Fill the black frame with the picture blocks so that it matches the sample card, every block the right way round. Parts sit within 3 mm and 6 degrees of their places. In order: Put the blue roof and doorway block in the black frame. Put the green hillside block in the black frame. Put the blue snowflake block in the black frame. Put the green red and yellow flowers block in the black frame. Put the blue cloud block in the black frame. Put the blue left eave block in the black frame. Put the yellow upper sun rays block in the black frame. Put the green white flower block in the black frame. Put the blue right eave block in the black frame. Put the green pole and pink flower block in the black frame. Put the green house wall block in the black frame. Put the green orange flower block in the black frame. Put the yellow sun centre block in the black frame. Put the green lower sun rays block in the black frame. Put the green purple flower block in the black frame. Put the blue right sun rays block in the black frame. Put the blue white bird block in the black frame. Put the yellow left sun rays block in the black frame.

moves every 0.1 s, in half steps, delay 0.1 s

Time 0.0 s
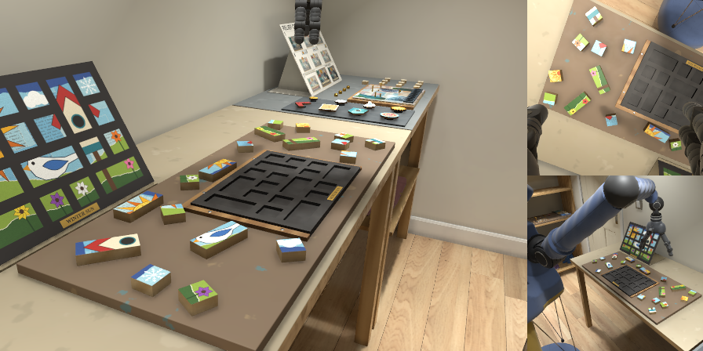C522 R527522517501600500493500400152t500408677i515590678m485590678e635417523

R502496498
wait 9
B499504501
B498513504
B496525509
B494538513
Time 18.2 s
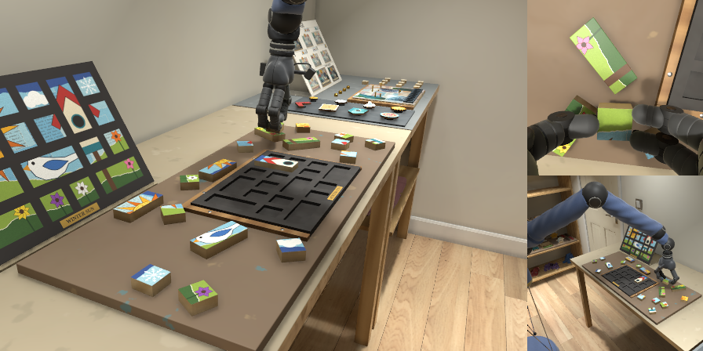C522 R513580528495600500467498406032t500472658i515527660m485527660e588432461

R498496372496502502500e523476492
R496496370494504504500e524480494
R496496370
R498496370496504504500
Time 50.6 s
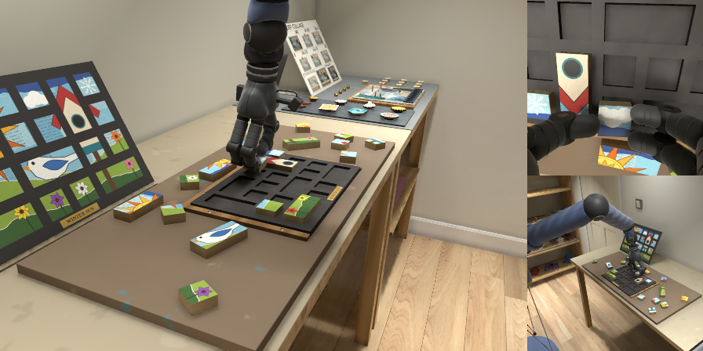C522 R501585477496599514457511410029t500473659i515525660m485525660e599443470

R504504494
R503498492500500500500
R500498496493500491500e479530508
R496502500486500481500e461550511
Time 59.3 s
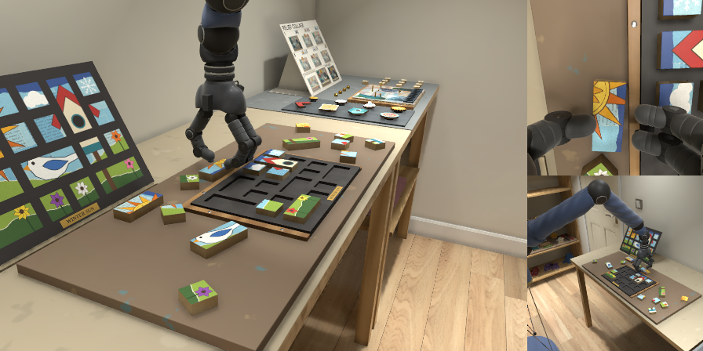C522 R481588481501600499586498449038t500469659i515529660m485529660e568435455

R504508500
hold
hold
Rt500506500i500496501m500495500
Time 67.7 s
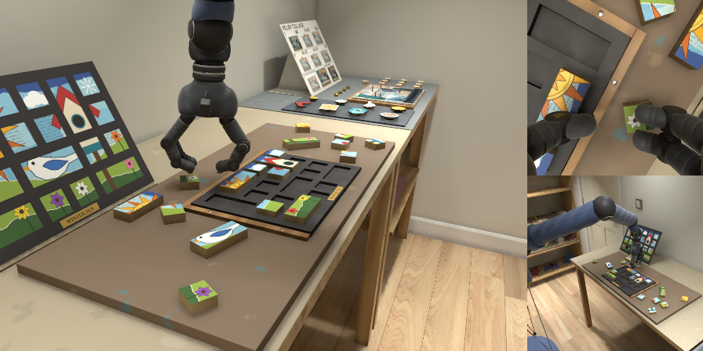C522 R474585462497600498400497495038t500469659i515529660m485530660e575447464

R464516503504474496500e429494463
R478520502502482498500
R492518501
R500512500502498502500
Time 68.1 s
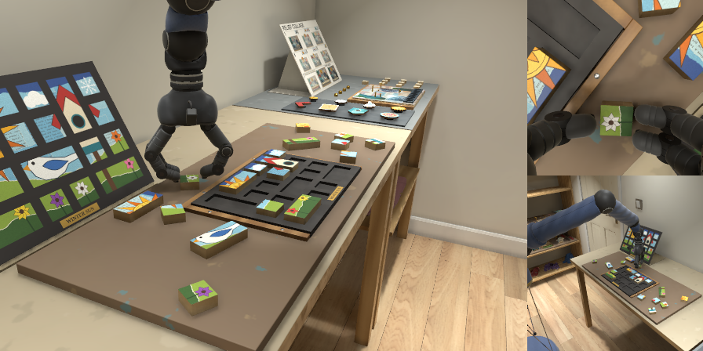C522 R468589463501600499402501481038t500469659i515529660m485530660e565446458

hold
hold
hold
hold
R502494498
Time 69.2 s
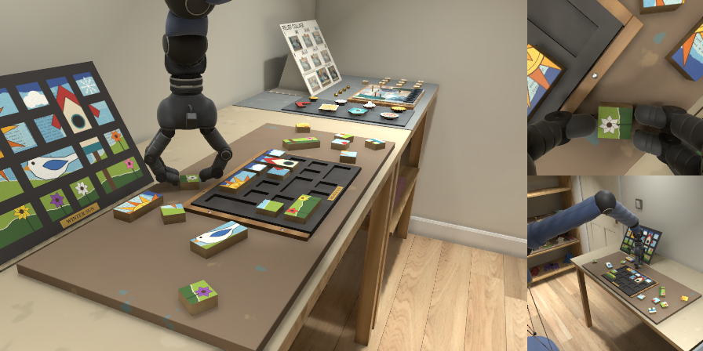C522 R468590463500600500402500481036t500470659i515529660m485529660e564446458

Rm500495500
Rt500499499i500501500m500499499
Rt500501498i500499499m500498498
Rt500502498i500498499m500497498
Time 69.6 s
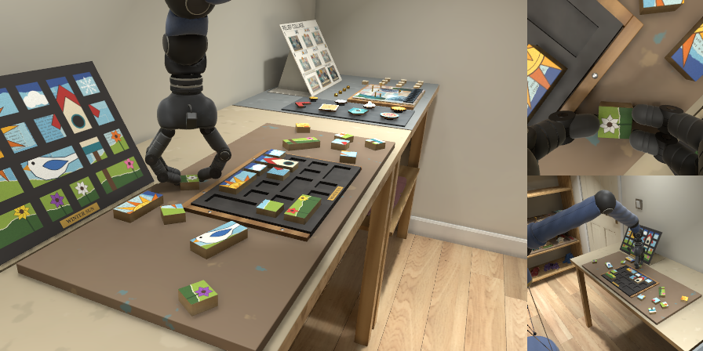C522 R468590463500600500402500481032t500472659i515527660m485527660e564446458

R502494498m500498499
R504482498
R504470498500498500500t500502500m500498500
R512464497498488500500t500502500i500498500m500497500
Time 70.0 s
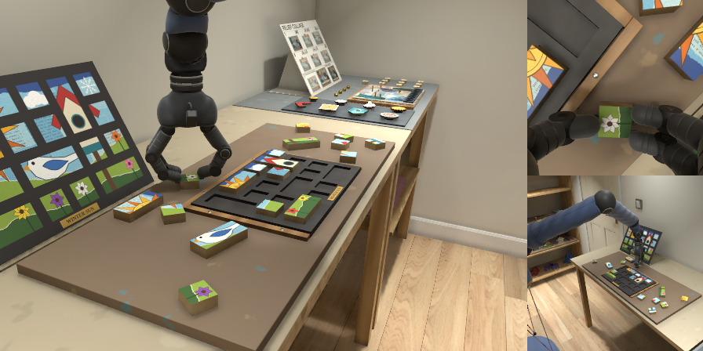C522 R468587463500600500402500481030t500473658i515525660m485525659e565445458

R524466498498476500500t500503499
R544472499498456500500t500504499i500497499m500496499
R560476497496438498500t500505498i500496498
R572482496496426498500m500495498e538470503
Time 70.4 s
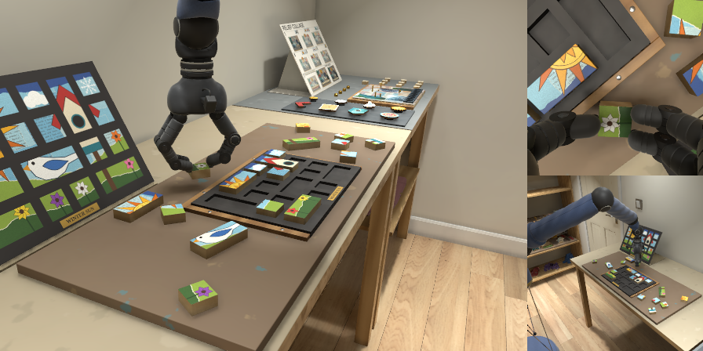C522 R475582463500600498409499458029t500473658i515525660m485525660e571441459

R576488496496420500500i500496499e540466499
R576494496494420500500e538468499
R578496498494418500500e536470497
R578496498494418500500e534468493
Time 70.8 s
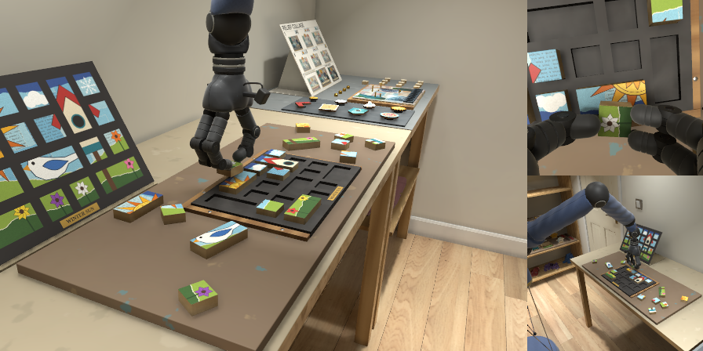C522 R490581462502600495447497415029t500473658i515525660m485525660e581434460

R578496498492420503500e531466490
R576496496492420503500
R576496496492420505500
R578498496492418505500
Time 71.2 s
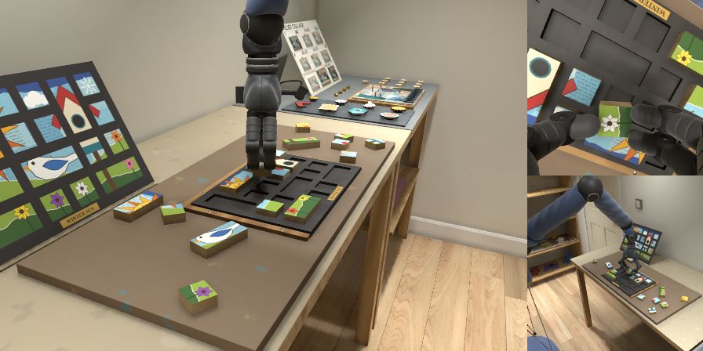C522 R506581462504600491504491400029t500473658i515525660m485525660e590425457

R578498498492418507500e521464480
R576496498491420507500e514464479
R576496496491420507500e514468479
R574498496491424507500e511472481
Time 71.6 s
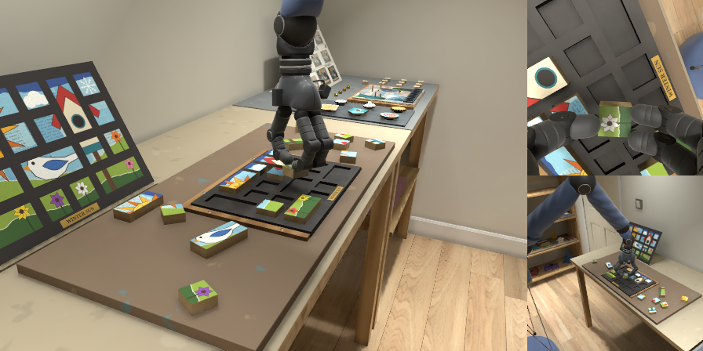C522 R525581461505599487565487426029t500473659i515525660m485525660e597414452

R566498499492430507500e507476483
R550498500492446507500e503484490
R534500497494466504500
R520500498498484500500
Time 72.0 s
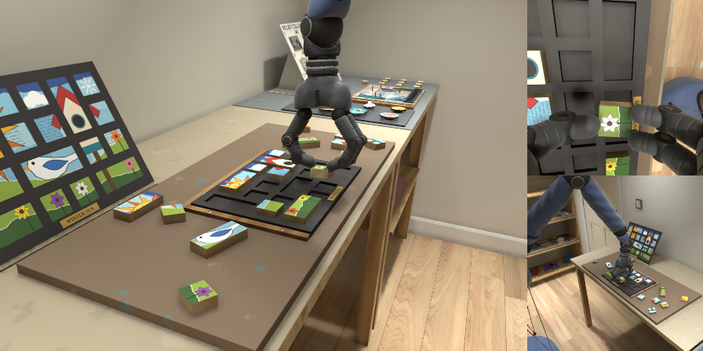C522 R535581461506599484589487456029t500473659i515525660m485525660e599409448

hold
R502496498500500500500
hold
R502498498
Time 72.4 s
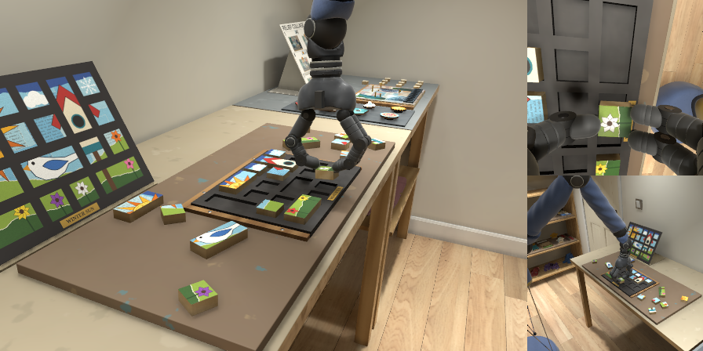C522 R536581461507598484591487460029t500473659i515525660m485525660e599409448

R502510500502498498500
R502522500502498494500
R500522500
R500514500
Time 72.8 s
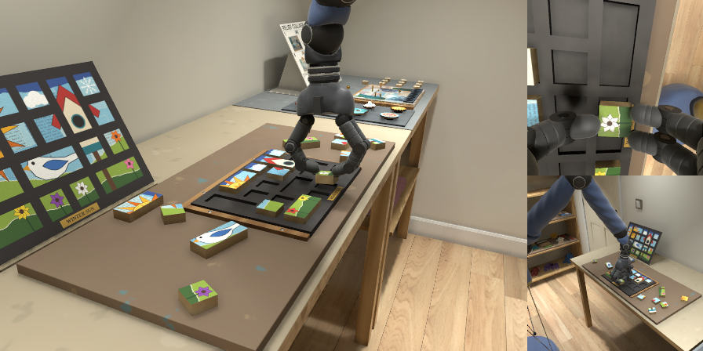C522 R536585461510598485591485460029t500473659i515525660m485525660e595411449

R502504502
R502498502502500500500
R500500498514500497500
R499502492524500496500
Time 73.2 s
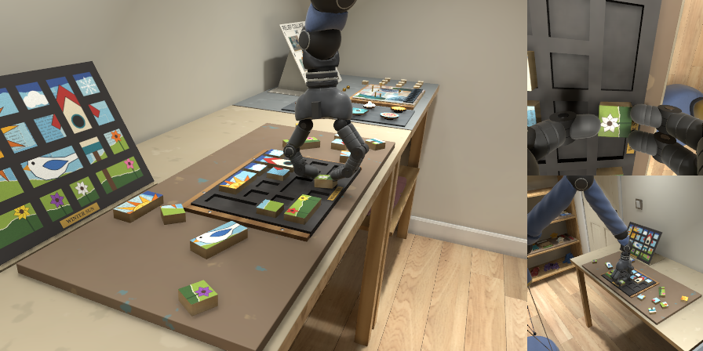C522 R536586462510598486591485460029t500473658i515525660m485525660e594412449

R501504490525500506500
R505504492517500517500
R508502495507500515500
R504500498
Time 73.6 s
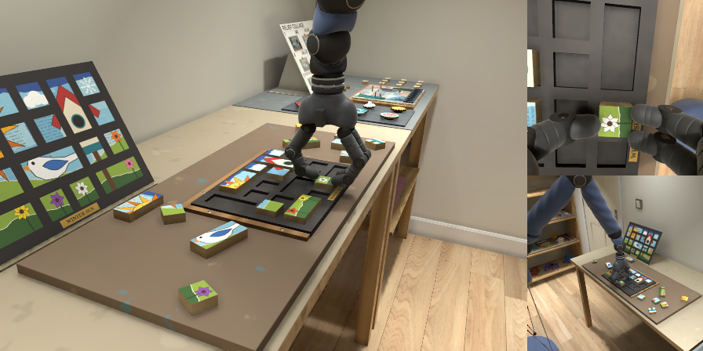C522 R536587461504600501591497458029t500473658i515525660m485525660e595409447

hold
hold
Rt500504499i500497499m500496499
R502496498t500501500i500499500m500499500
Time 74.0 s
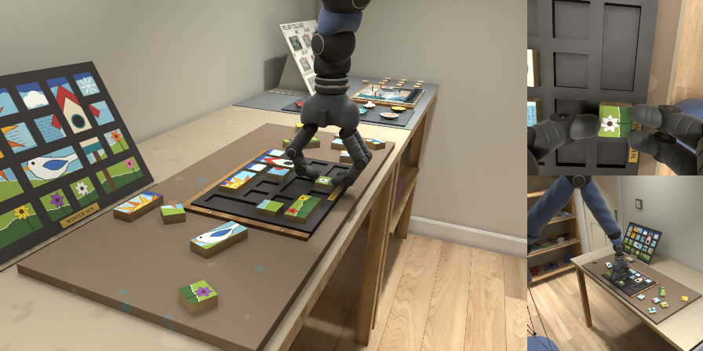C522 R536587461504600501591497459029t500474658i515525660m485525660e595409447

R502494498t500499500i500501500m500501500
R502492498t500497500i500502500m500502500
R502482498t500496500i500504500m500504500
R502472502i500504500m500504500
R505474514t500498500e501492492
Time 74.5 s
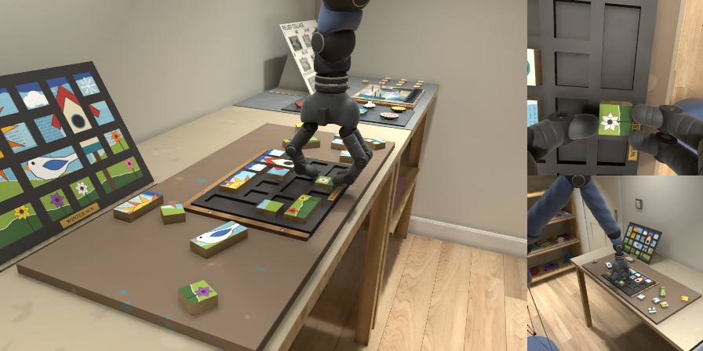C522 R536586461503600500591497459033t500471658i515527660m485527660e596408447

R511484533
R519492565500502500500
R525494590500504502500
R531494608500504502500
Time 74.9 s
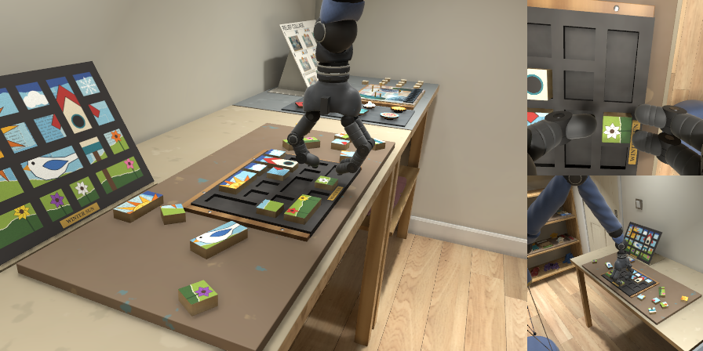C522 R539583471503600500591497458038t500469658i515530660m485530660e600407446

R531496616500504502500e512522523
R531496618502504502500e506526524
R531496618502504502500e506530528
R533498618502504502500e507538532
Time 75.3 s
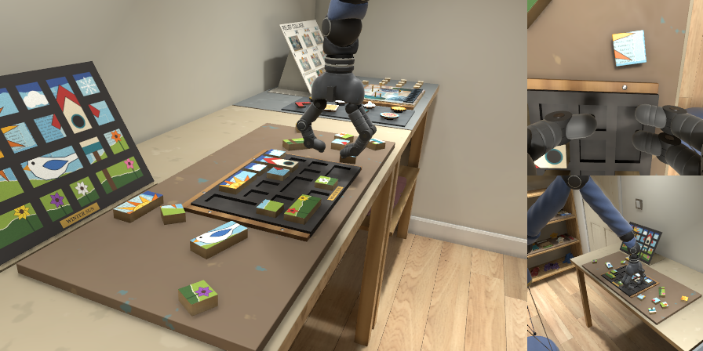C522 R545582496502600500589498455038t500469658i515530660m485530660e603411451

R533502618500504502500e505542534
R531506612502504502500e501548536
R528510602502504502500e499550536
R522516577e497548532
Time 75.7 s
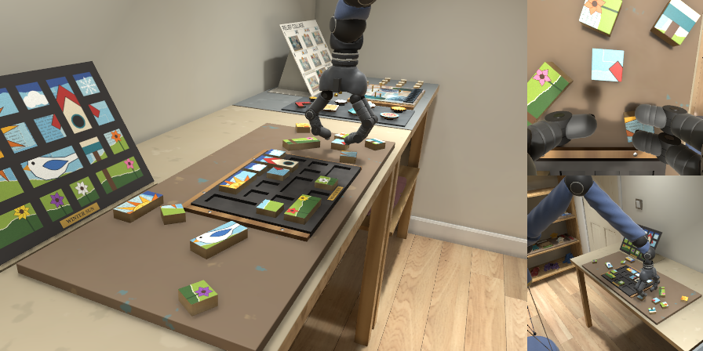C522 R552584520501600499588499453038t500469658i515530660m485530660e604419457

R516520549e494542529
R508518519502500502500e494532521
R504516504
R502508498
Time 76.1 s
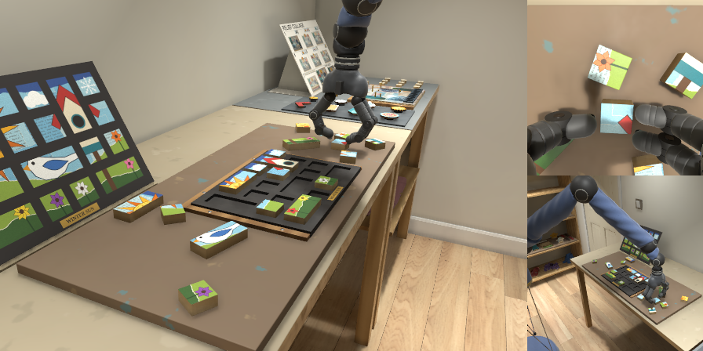C522 R554588530500600499588499452038t500469658i515530660m485530660e604423460

hold
hold
hold
Rt500506500i500495500m500495500
hold
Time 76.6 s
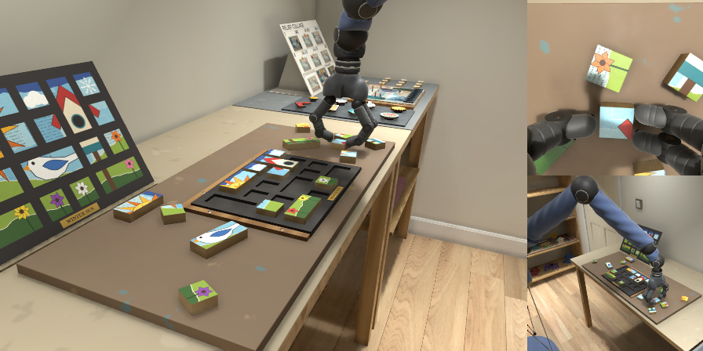C522 R555589530500600500588500452036t500470658i515529660m485529660e604424460

Ri500495500m500495500
Rt500498500i500499500m500499500
Rt500500499i500498499m500498499
Rt500501498i500498498
R502490498t500502499m500498499
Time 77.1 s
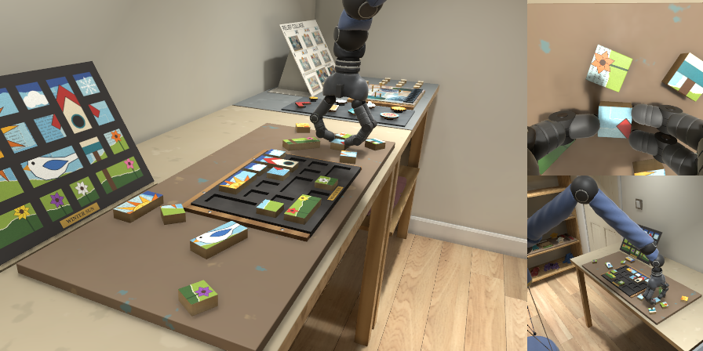C522 R555589530500600500588500452031t500472659i515526661m485526660e604424460

R502476498t500503499i500497499m500497499
R498466494500506500500
R491462487500516502500t500503499m500497499
R480468473498530502500t500504499i500496499
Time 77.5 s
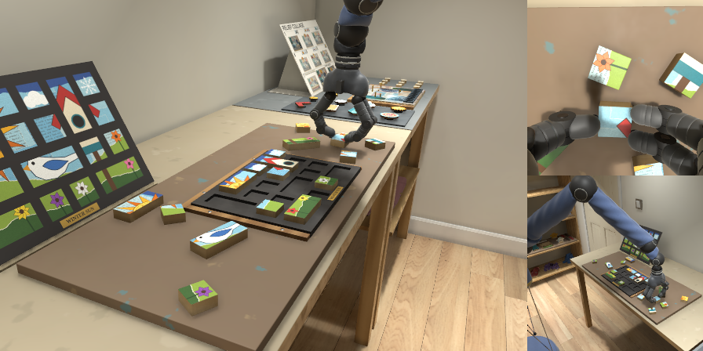C522 R554585529500600500586500449029t500473658i515525660m485525660e606420458

R469474458496548504500m500496499
R458480449494564506500t500505499
R451486442494572506500t500505498i500496499
R449490438492574507500
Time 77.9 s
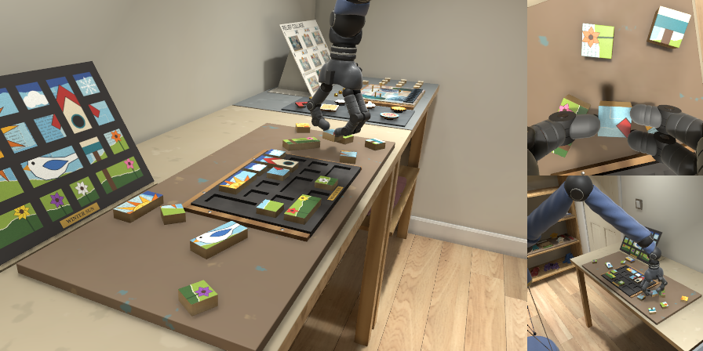C522 R548581522496600499566502425029t500473659i515525660m485525660e612420459

R451494440492574505500i500495498m500495498
R451494440490574505500
R449498438488574505500
R451496442488574505500e522544526
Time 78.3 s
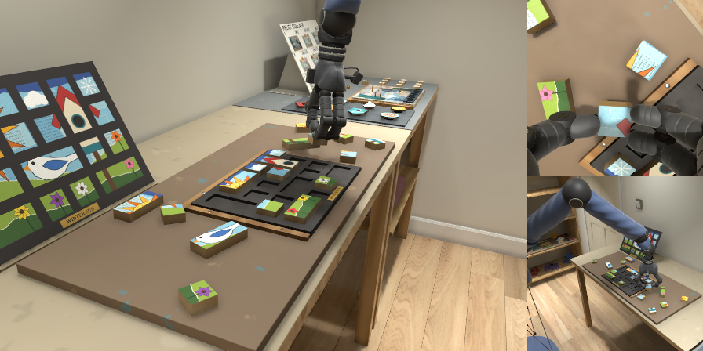C522 R535580508490599497511498401029t500473659i515525660m485525660e623427464

R453498443488568505500
R462496453490556505500
R473498466492540503500
R486498481494524502500
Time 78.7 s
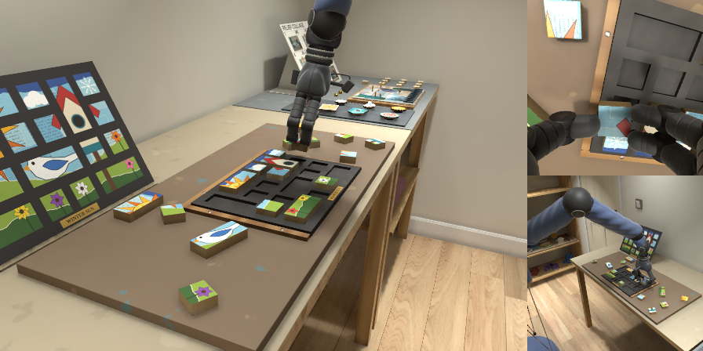C522 R526580498485599496469491405029t500473659i515525660m485525660e626433467

hold
hold
R502496498
hold
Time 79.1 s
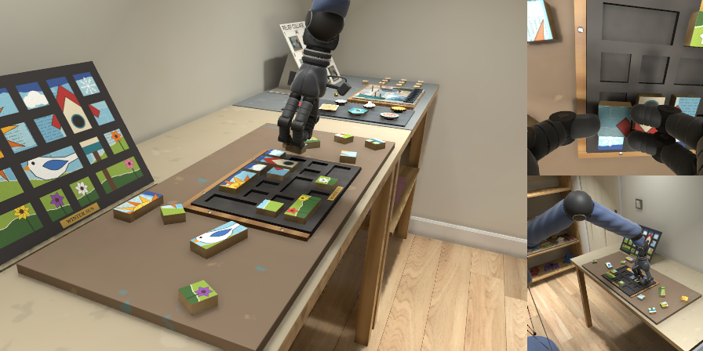C522 R524581496484599495459489409029t500473659i515525660m485525660e627435469

R502506498
R504522498498500502500
R506530496
R506522498
R504508500
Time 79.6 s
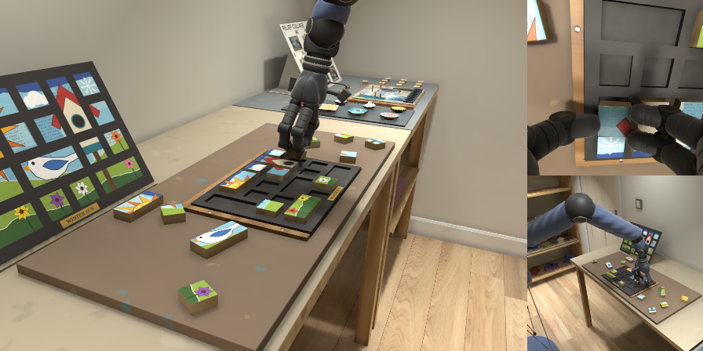C522 R524585495483598494460487409029t500473659i515525660m485525660e627437470

R506500500
R504498500498500494500
R498500502494500480500
R494504500500502474500e435536515
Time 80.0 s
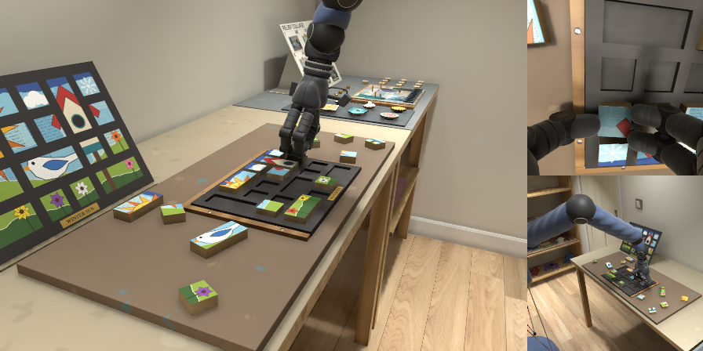C522 R525586496484599493459487409029t500473659i515525660m485524660e626438470

R496508494512502479500
R500504494517500489500
hold
hold
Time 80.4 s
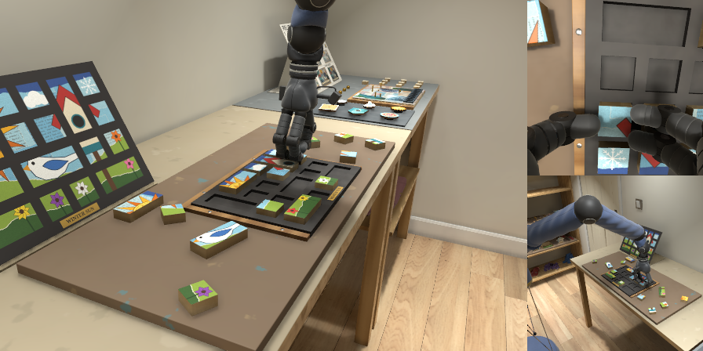C522 R524588495499600499458499409029t500473659i515525660m485525660e616441471

hold
R502498498t500504499i500496499m500497499
R502496498t500501500i500499500m500499500
R502494498t500499500i500501500m500501500
R502492498t500497500i500502500m500502500
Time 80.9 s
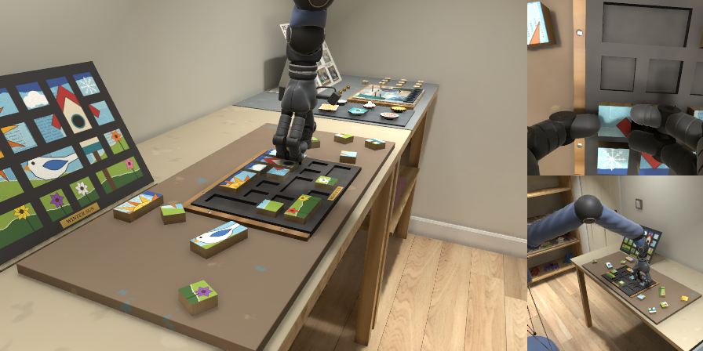C522 R524588495499600499458499409029t500473659i515525660m485525660e615441471

R502482498t500496500i500504500m500504500
R502472500i500504500m500504500
R503474510502492500500
R506484526502480500500
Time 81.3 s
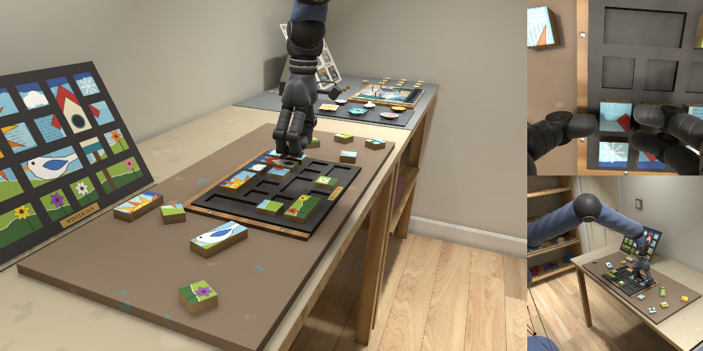C522 R524584496499600500458499409036t500470659i515528660m485528660e616439471

R510492551500464500500
R514494571500450500500
R517496587502442500500
R517500591502438500500
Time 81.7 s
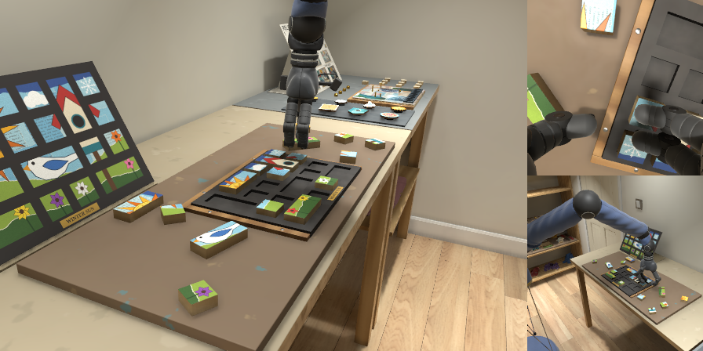C522 R527583510500600500492499400037t500469659i515529660m485529660e612436469

R517504589502438500500
R516508581502442500500
R513512559502458500500
R509516537502474502500
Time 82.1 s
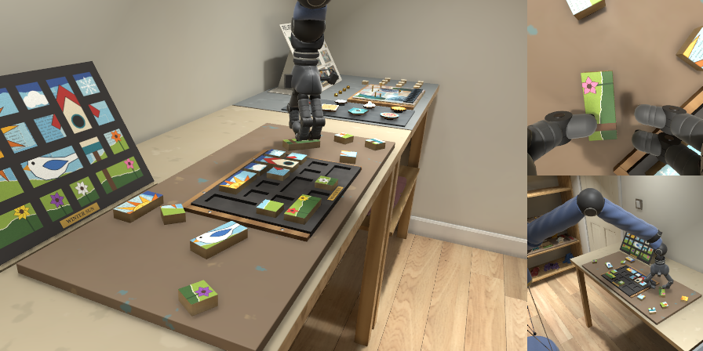C522 R529585526500600499529499404037t500469659i515529660m485529660e606436468

R505518516502486502500
R502516504
R502508496
hold
